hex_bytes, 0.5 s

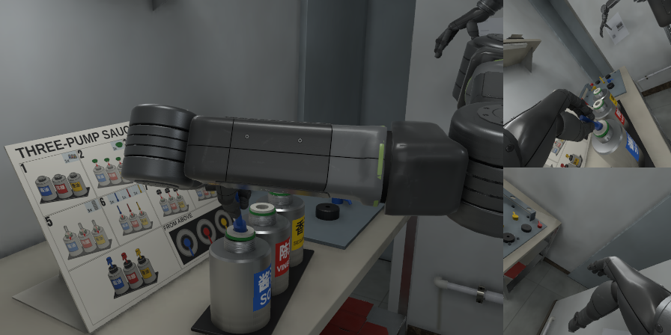R 623 50 1442, 0 100 0, -83 0 56, 96, tips 15 -12 123, 21 106 124, 4 106 125, -13 107 122, -28 104 102. L -21 225 605, 14 88 45, -21 47 -86, 1, tips 15 -39 124, 24 -55 125, 6 -55 125, -10 -42 59, -21 -40 54. Base. Camera 421, 0 27 96, 100 0 0

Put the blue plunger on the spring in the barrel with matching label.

80080080080080080000080080080080080080080080080080080080080080080080376083B4497FF7E4FFF800800800800800800800800800800800800800800800800800800
